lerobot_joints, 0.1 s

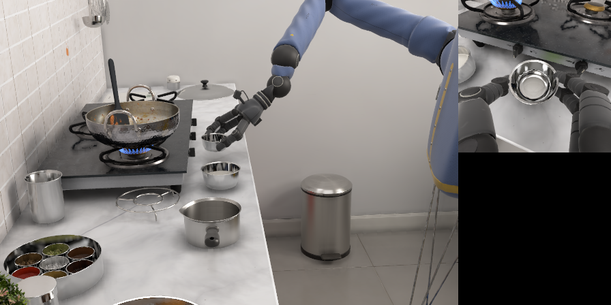R joints 112 32 -119 121 -31 -36 -135, 822 40 65, 69 42 -58, 52 -86 0, 72, tips 0 -51 177, 15 45 178, -15 42 178. Torso joints 528. Base. Camera 362 1850 658, 21 -92 -32, -98 -21 -4
{"j1.pos": 112.3, "j2.pos": 32.2, "j3.pos": -119.1, "j4.pos": 121.3, "j5.pos": -30.9, "j6.pos": -35.6, "j7.pos": -134.8, "grip.pos": 48, "thumb_x.pos": 0.0, "thumb_y.pos": -51.2, "thumb_z.pos": 176.5, "index_x.pos": 15.2, "index_y.pos": 45.0, "index_z.pos": 178.2, "middle_x.pos": -15.2, "middle_y.pos": 42.4, "middle_z.pos": 178.1, "t1.pos": 528.2, "forward.pos": 0.0, "left.pos": 0.0, "turn_left.pos": 0.0}

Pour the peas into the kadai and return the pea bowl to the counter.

{"j1.pos": 110.3, "j2.pos": 32.2, "j3.pos": -120.0, "j4.pos": 121.0, "j5.pos": -28.5, "j6.pos": -37.1, "j7.pos": -137.0, "grip.pos": 38, "thumb_x.pos": 0.0, "thumb_y.pos": -38.8, "thumb_z.pos": 175.4, "index_x.pos": 15.2, "index_y.pos": 34.3, "index_z.pos": 177.0, "middle_x.pos": -15.2, "middle_y.pos": 32.8, "middle_z.pos": 176.9, "t1.pos": 529.2, "forward.pos": 0.0, "left.pos": 0.0, "turn_left.pos": 0.0}
